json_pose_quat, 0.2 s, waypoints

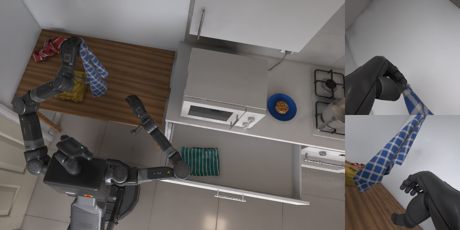R 498 -183 1001, 52 49 -71, 51 49 71, 57, tips 15 11 124, 21 83 125, 4 83 125, -13 83 122, -27 85 109. L 623 45 1400, 91 -2 -40, -40 1 -91, 0, tips 15 -51 119, 17 -57 125, 3 -53 124, -12 -49 122, -27 -52 109. Base. Camera -52 -452 2441, 34 0 -94, 14 -99 5
{"right": {"position": [0.498, -0.183, 1.001], "rotation": [0.152, 0.365, 0.848, 0.352], "gripper": 0.057, "thumb": [0.015, 0.011, 0.124], "index": [0.021, 0.083, 0.125], "middle": [0.004, 0.083, 0.125], "ring": [-0.013, 0.083, 0.122], "little": [-0.027, 0.085, 0.109]}, "left": {"position": [0.623, 0.045, 1.400], "rotation": [0.383, -0.585, 0.601, -0.389], "gripper": 0.000, "thumb": [0.015, -0.051, 0.119], "index": [0.017, -0.057, 0.125], "middle": [0.003, -0.053, 0.124], "ring": [-0.012, -0.049, 0.122], "little": [-0.027, -0.052, 0.109]}, "base": [0.000, 0.000, 0.000]}

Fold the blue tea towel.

{"right": {"ring": [-0.012, 0.083, 0.122]}, "left": {"thumb": [0.020, -0.073, 0.106], "index": [0.020, -0.036, 0.116], "middle": [0.005, -0.046, 0.121]}}
